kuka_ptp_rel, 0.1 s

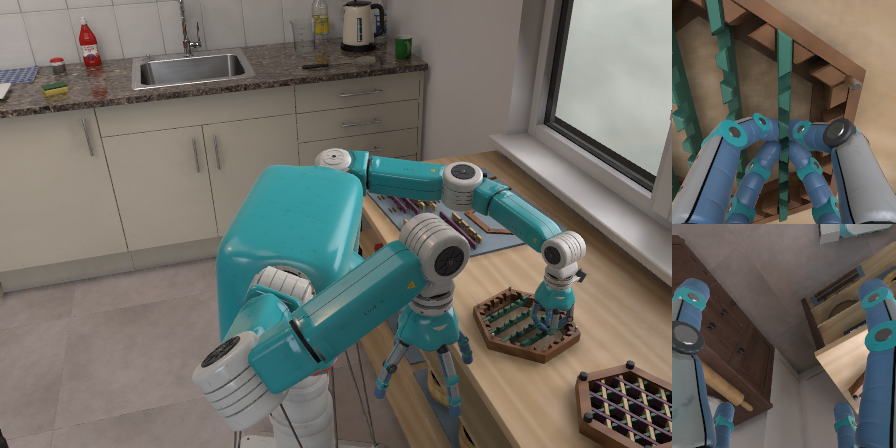R joints 167 108 -126 110 120 -115 -1, 303 -445 344, 0 0 -100, 83 56 0, 126, tips 0 -73 123, 72 0 123, 0 72 123, -72 0 123. L joints 94 19 -84 49 -84 81 48, 587 59 34, 1 1 -100, 100 -1 1, 9, tips 0 11 123, 11 0 123, 0 -12 122, -11 0 123. Torso joints 316. Base. Camera 293 -1094 974, -14 85 -51, 99 15 -3

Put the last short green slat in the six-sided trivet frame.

L: PTP_REL {A1 -0.23, A2 -0.23, A3 -0.08, A4 -0.24, A5 -0.12, A6 -0.22, A7 -0.06}
L: GRIP(0.0)
L: SET_thumb({thumb_x -1.0, thumb_y -1.3, thumb_z -1.5})
L: SET_index({index_x 0.0, index_y 0.0, index_z -1.0})
L: SET_middle({middle_x 0.0, middle_y 0.0, middle_z -1.0})
